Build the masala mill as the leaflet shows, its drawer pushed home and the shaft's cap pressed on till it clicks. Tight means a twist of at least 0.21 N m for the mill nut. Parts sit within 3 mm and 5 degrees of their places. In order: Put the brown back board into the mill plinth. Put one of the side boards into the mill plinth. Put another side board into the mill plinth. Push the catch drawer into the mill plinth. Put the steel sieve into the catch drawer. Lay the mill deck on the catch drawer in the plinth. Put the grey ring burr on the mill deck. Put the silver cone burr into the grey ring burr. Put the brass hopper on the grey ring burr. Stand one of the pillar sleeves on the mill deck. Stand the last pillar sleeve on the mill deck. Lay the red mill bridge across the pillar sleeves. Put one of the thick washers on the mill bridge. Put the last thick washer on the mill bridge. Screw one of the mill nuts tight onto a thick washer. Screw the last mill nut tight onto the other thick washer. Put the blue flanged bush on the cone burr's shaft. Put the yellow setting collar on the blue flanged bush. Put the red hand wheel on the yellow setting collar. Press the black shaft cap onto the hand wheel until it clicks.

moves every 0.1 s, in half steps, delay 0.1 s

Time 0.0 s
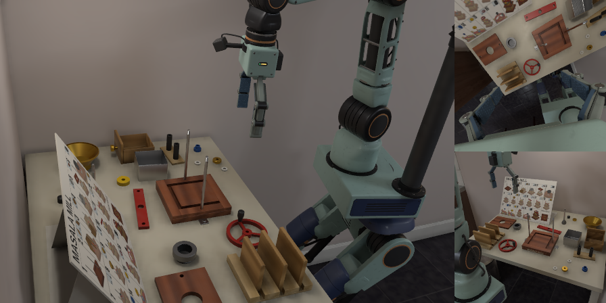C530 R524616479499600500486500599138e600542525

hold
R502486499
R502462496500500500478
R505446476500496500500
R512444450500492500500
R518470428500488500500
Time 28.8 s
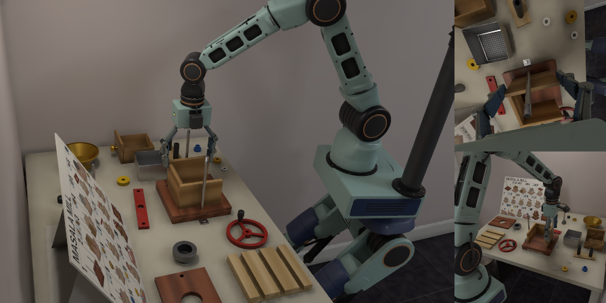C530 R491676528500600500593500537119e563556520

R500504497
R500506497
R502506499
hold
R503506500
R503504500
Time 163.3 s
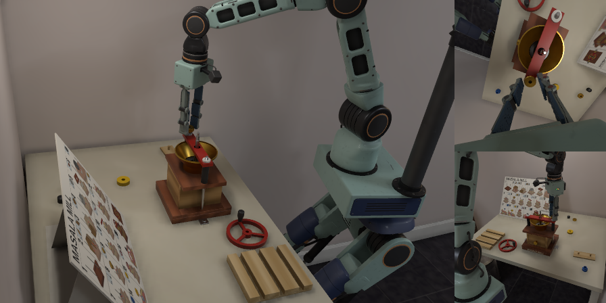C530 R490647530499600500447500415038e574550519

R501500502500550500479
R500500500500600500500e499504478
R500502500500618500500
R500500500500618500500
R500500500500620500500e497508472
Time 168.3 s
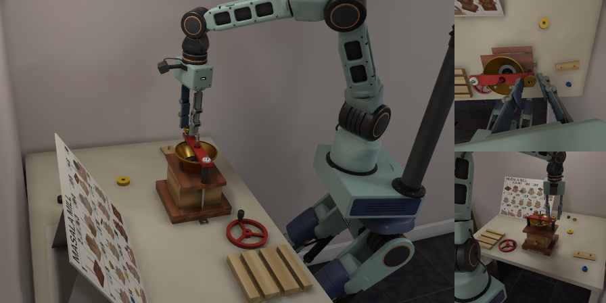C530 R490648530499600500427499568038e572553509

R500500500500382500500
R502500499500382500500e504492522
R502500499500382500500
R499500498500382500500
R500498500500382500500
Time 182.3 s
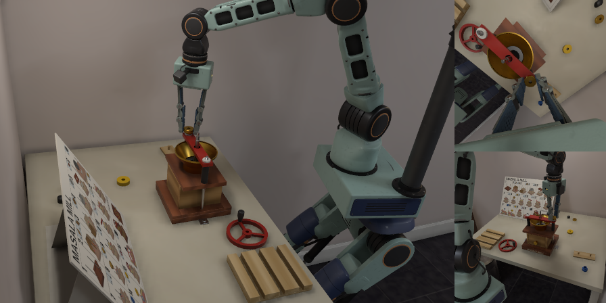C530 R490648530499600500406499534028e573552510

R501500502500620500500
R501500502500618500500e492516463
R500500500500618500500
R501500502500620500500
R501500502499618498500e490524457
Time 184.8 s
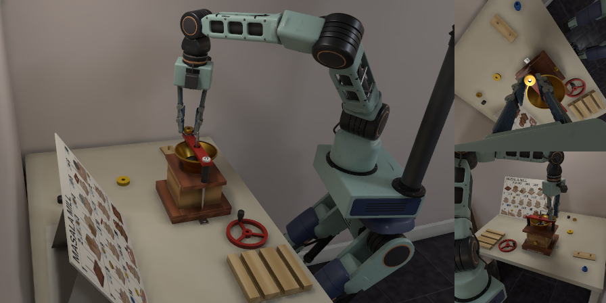C530 R490648529498600500598502481028e566570483

hold
hold
R500500500500500500500
hold
hold
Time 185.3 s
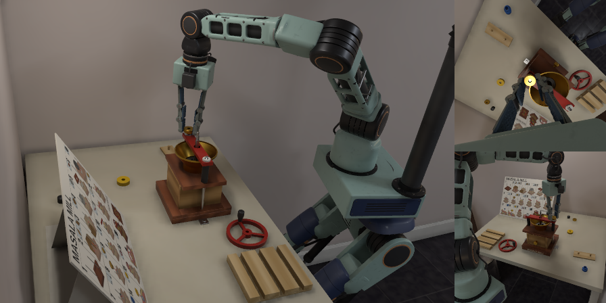C530 R490648530498600500597502474027e565571482

hold
R500500500500500500513
hold
hold
hold
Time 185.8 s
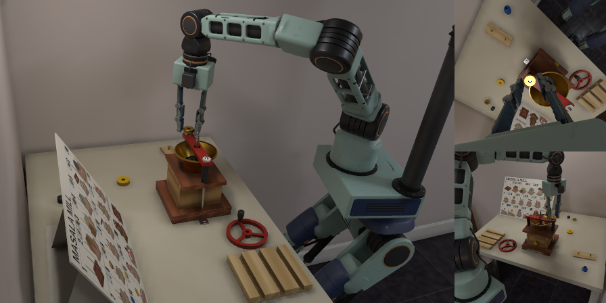C530 R490648530498600500597502474040e565571482

hold
hold
R503478500
R500454500502496499500
R483436498501486502500
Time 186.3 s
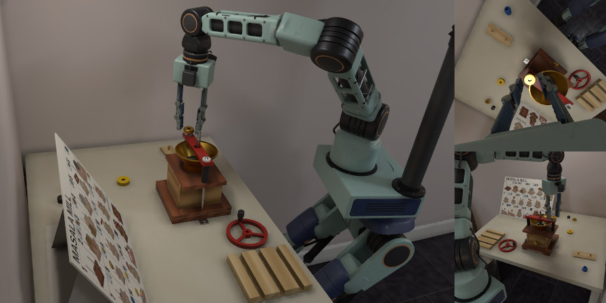C530 R490643530498600500597502476040e566569483

R464436492498474504500
R440456488499460508500e479494529
R423486485500446513500e470506523
R411524480503438513500
R401550480505432516500
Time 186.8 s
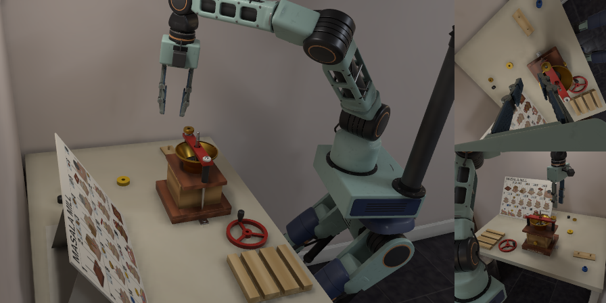C530 R474636526491600499598509516040e560569490

R395564477505428519500
R395564477509426521500e451536515
R393564479511424522500e450544513
R392568477513424523500e446548518
R392566477514426522500
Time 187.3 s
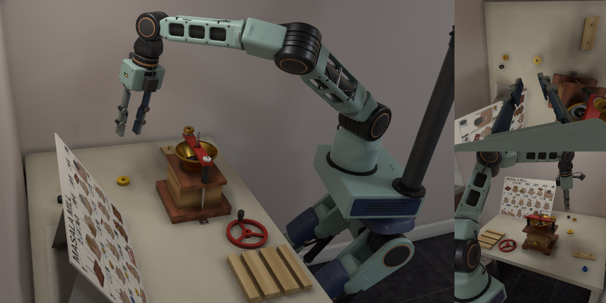C530 R445653521476597497562518576040e545581496

R392564477517428522500
R393564479520430523500
R400562481520434523500
R410558481519440521500
R425554484516450518500
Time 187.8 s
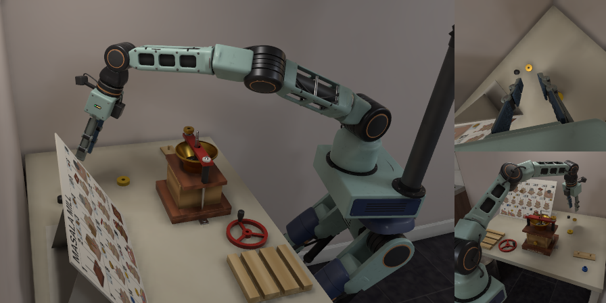C530 R418669516463593495502506600040e531599506

R446554488511466514500
R468554494507480510500
R485544497
R496532498
R500516500500500503500
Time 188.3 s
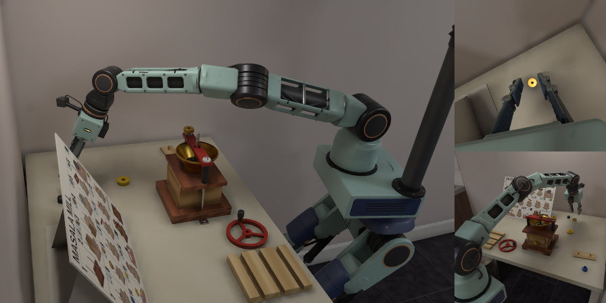C530 R410681514458591494484499599040e526609509

hold
hold
hold
hold
R500518500e496514495
R497534500e495524496
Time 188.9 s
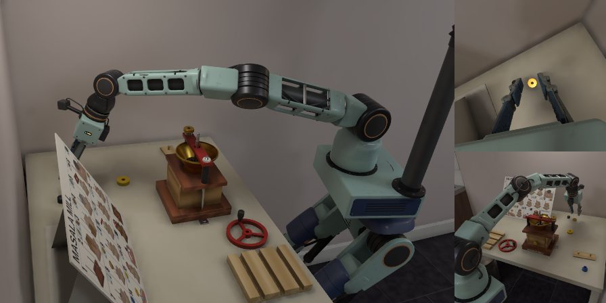C530 R410683514457590494484499599040e527609508

R497544500e493524498
R500542500500500500500
R500532500
R500522500
R501512502
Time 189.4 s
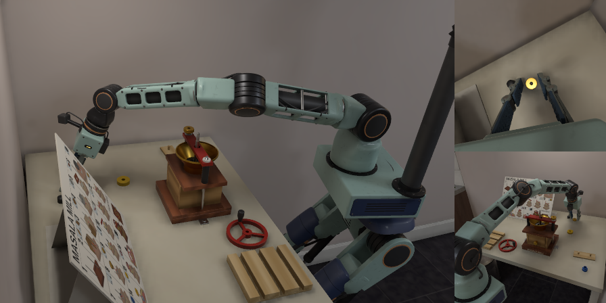C530 R410693514457590494484499599040e525614508

R500504500
hold
R500500500500500500477
hold
R500498500
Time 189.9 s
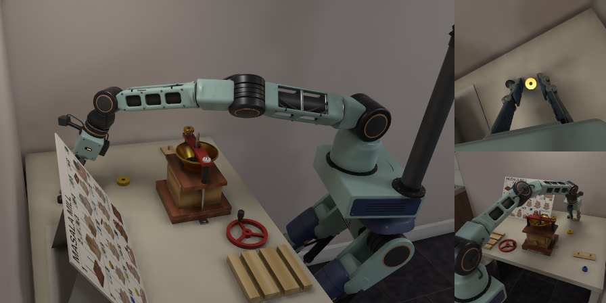C530 R410693514457590494484499599029e525614508

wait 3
R500500500
hold
hold
R500478500
R504454499502498499500
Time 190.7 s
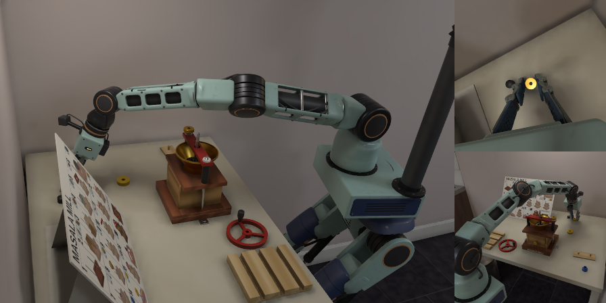C530 R410693514457590494484499599028e526613508

R522434496505486496500
R542430493510472493500
R569432488513454487500
R589436485517440482500e534430482
R602436482517430482500
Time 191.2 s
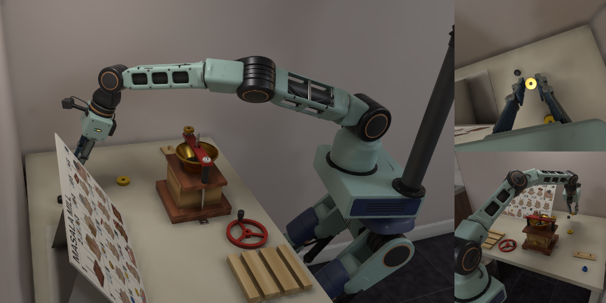C530 R421676512465593491459493591028e533596504

R607434479515426481500
R610432479511424482500
R611432481508422481500
R609432482504422482500
R609432482501420484500e543444510
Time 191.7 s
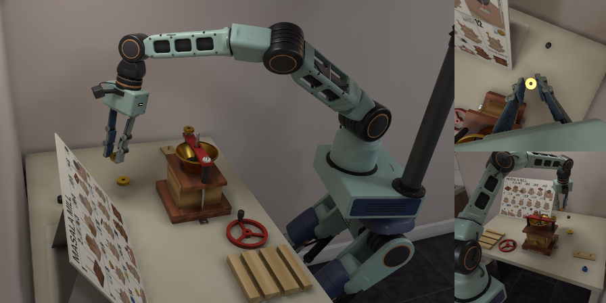C530 R450658506488598485409495542028e546575504

R609432482496422485500e544448512
R611430481492422486500e543450517
R608430483487422487500e541454521
R605432483486424488500
R599440482484430489500
